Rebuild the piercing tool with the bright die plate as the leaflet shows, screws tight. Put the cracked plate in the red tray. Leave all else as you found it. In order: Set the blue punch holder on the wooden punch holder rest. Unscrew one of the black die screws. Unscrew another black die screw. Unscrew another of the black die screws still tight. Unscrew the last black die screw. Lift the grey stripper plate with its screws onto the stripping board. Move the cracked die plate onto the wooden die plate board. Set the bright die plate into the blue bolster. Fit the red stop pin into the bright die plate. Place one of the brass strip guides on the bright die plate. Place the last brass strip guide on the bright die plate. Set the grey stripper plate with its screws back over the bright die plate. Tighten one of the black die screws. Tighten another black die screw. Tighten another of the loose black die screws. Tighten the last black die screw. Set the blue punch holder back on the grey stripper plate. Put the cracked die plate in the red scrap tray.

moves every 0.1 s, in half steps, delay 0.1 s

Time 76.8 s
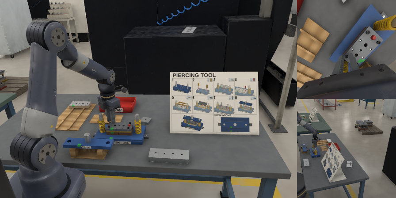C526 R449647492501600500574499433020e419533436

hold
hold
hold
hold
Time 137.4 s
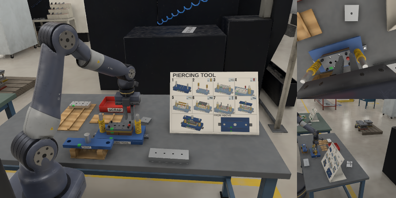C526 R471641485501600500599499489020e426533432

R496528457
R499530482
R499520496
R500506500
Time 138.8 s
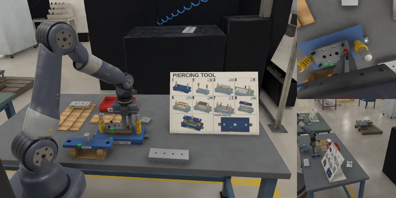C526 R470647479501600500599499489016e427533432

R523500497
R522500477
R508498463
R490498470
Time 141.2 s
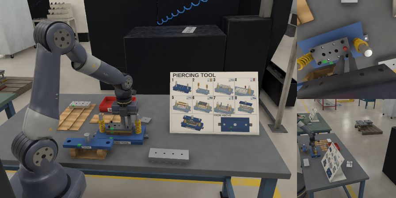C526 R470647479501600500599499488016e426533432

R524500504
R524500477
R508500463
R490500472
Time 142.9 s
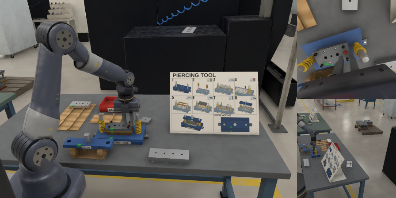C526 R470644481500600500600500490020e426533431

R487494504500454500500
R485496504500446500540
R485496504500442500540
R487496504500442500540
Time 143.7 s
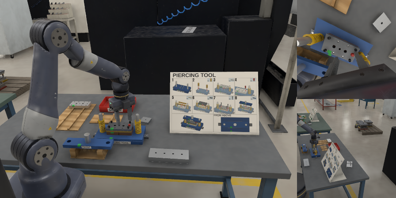C526 R465641483501600500575499566060e423532430

R487496504500444500500
R487496504500442500500
R485496504500442500500
R485496504500446500500
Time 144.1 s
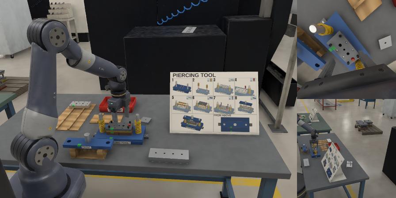C526 R462640484501600500545500589077e422531430

R490496502500456500500
R494498501500468500500
R498498502500484500500
hold
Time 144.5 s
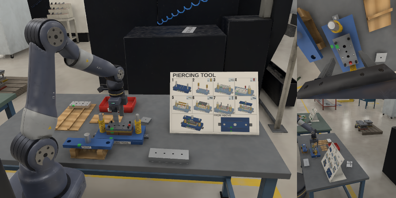C526 R460640484501600500512500599077e420531430

hold
hold
R498522498
R496544499500502502500
R498548500
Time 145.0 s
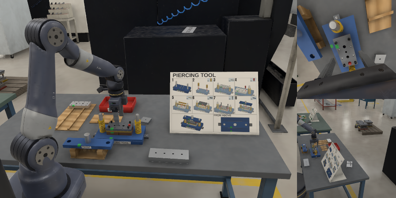C526 R460641485501600500512500599077e421531431

R500536500
R500520498
hold
hold
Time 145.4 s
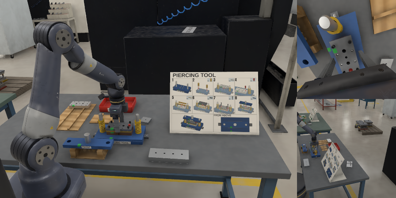C526 R460650485500600500512500599077e424533435

R498498500502500500460
R498498500500500500460
R500498498500500500460
R500500498500500500460
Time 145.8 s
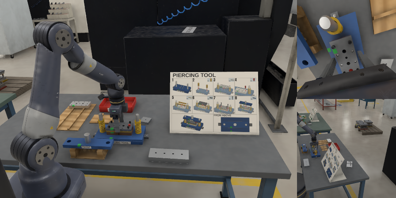C526 R459649485500600500512500599062e424533435

R500500498500500500490
R500500498500500500490
R500498498500500500490
R500494498
R500486498
R500480498
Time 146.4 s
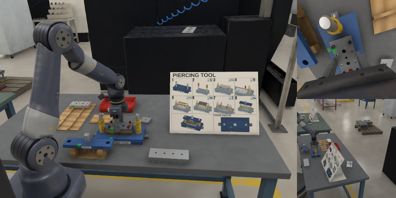C526 R459649485500600500512500599060e423533434

R500480498
hold
hold
hold
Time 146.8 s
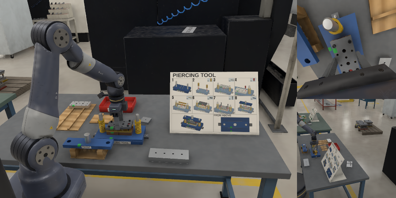C526 R459647485500600500512500599060e423533433

hold
R500498498
R500506498
R500512498
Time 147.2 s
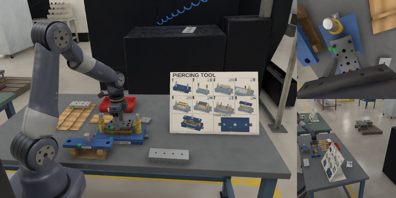C526 R459648485500600500512500599060e423533434

R500512498500500498516
R500508498
hold
hold
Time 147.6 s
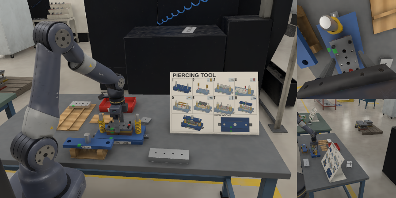C526 R460649485501600501512499599076e424533435

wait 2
R500478500
R498460498500504500500
R494464497500520500500
R490480497500536502460
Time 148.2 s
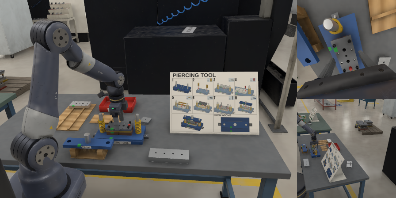C526 R459644485501600500515499599076e421532432

R488488496500548502460
R485494494500554500460
R483496491500558500460
R485496494500558500465
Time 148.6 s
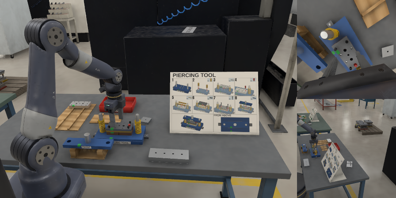C526 R456642484500600500550499587050e419530429

R485494494500558500500
R485494494500560500500
R485496494500560500500
R483496493500560500500
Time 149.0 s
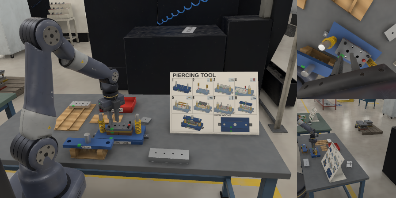C526 R453641483501600501582499557020e417529427

R483496493500558502500
R485496494500558502500
R485496494500558500500
R485496494500554500500
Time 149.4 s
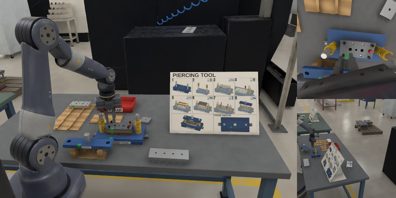C526 R450641481500600501599500516020e415529426

R489504494500542500500
R494510497500528500500
R498510500500514500500
hold
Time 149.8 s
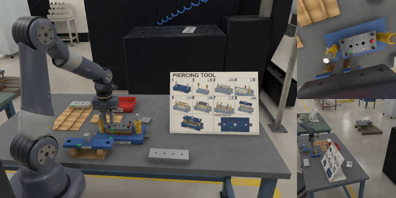C526 R447642481501600501599500488020e415529426

hold
R500498498
R500500498
R500510498
R500520500500498502500
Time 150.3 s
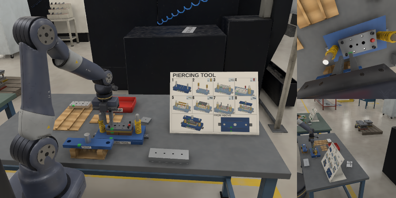C526 R447642481501600501599500488020e415529426

R500522500
R500518498500500500500
R500510498
hold
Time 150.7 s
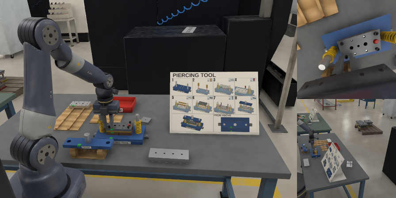C526 R447647480500600500599500488020e417530429

hold
R500498500500500500494
hold
hold
hold
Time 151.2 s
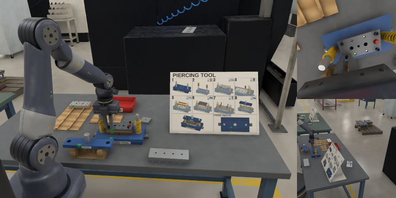C526 R447647481500600500599500488014e417530429

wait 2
R490500511
R485500520
R504500515
R523500497
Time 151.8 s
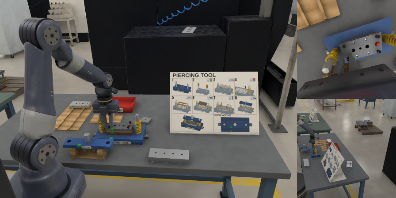C526 R447647483500600500599500489014e417530430

R522500477
R508500461
R490500470
R475500492
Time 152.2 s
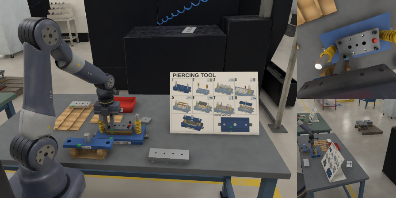C526 R448647478499600501599501488014e416529427

R477500521
R492500537
R510500530
R523500505
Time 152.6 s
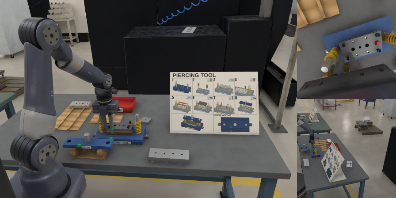C526 R447647483500600500599500488014e417530430

R522500477
R508498461
R490498470
R475498494
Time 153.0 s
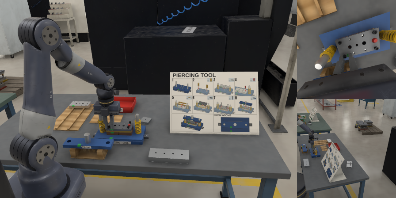C526 R448647478499600500599501489014e416529427

R477500521
R492500537
R510500528
R523500505
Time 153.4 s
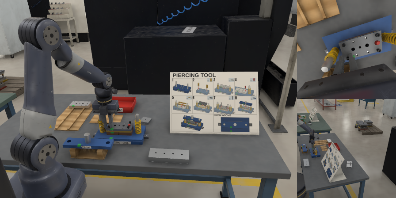C526 R447647483500600500599500488014e417530430

R522500477
R508500461
R490500470
R475498494
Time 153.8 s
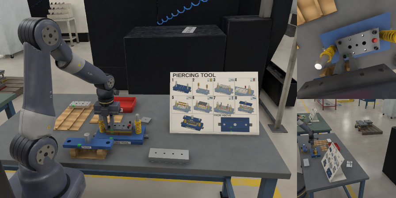C526 R448647478499600500599501489014e416529427

R477500521
R492500537
R510500528
R524500504
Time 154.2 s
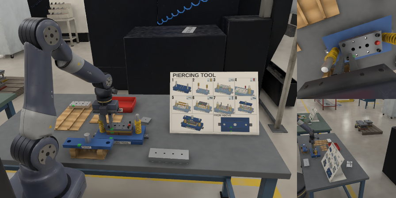C526 R447647483500600500599500488014e417530430

R522500477
R508498461
R490498470
R475498494
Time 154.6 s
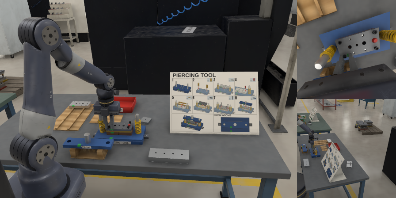C526 R448647478499600500599501489014e416529427

R477500521
R492500537500500500504
R502500529
R511500510
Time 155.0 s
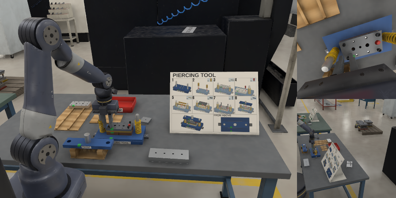C526 R446647483500600500599500488020e416530430

R512500500
hold
hold
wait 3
R500478498
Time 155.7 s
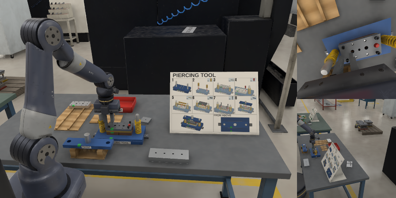C526 R448647483500600500599500488020e417530431

R500460500
R501464510
R501482520
R503506533
